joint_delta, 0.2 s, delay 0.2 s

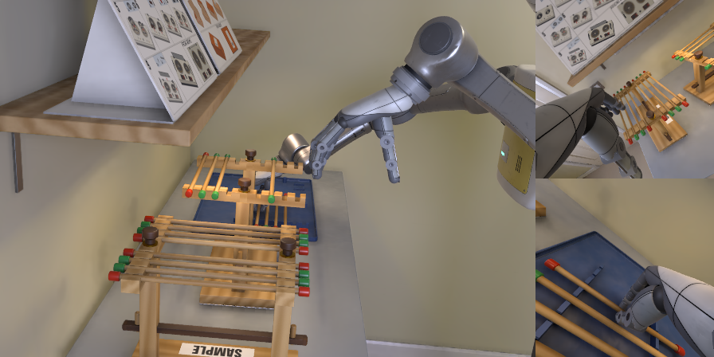R joints 50 61 -81 68 62 -21 36, 727 -511 26, 0 0 -100, 100 3 0, 0, tips 17 39 134, 17 60 136, 7 47 75, -11 44 66. L joints 22 86 8 130 80 -89 46, 519 430 461, 0 0 -100, -100 0 0, 104, tips 9 10 133, 25 -112 135, 6 -113 135, -11 -113 131. Torso joints 891. Base. Camera 616 1404 755, 4 -95 -31, -100 -7 6

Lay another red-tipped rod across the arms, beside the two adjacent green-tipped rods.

R507523508535492481512500t500506498i501493498m500500498r500501498 L498500502501500500500500 B500500500
